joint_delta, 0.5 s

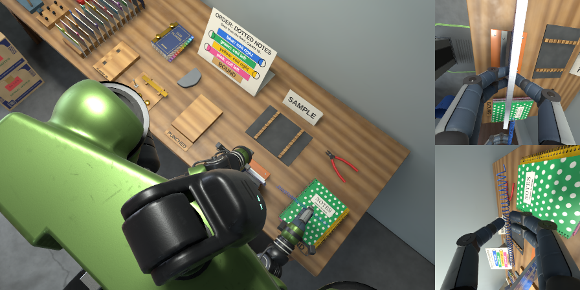R joints -55 -34 95 -119 -65 -53, 370 -135 170, 87 -1 -49, -49 -3 -87, 8, tips 0 -13 145, 12 12 146, -12 12 146. L joints -30 -31 122 -30 -48 -140, 349 126 171, 19 -1 -98, 98 -3 19, 2, tips 0 15 144, 12 -4 145, -12 -4 145. Torso joints 826. Base. Camera 33 -53 1336, 26 23 -94, 65 -76 -1

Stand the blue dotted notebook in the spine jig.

R498500500501499500492t500507497i500495498m500494498 L575594457644392344498t500481491i500514493m500514493 B500500500
